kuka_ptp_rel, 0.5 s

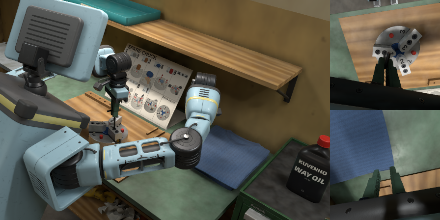R joints 131 42 -83 74 -87 106 -58, 600 -321 162, 0 -1 -100, -100 -1 0, 22. L joints 131 3 -74 90 102 -107 -109, 424 -51 184, -3 1 -100, 32 95 0, 6. Torso joints 356. Base. Camera -377 -901 893, 69 52 -50, 65 -75 11

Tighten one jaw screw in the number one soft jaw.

R: PTP_REL {A1 0.11, A2 -0.04, A3 0.03, A4 -0.03, A5 0.02, A6 0.09, A7 0.01}
L: PTP_REL {A1 -1.86, A2 -0.92, A3 2.28, A4 -0.08, A5 -2.95, A6 -3.00, A7 -50.00}
L: GRIP(0.0)
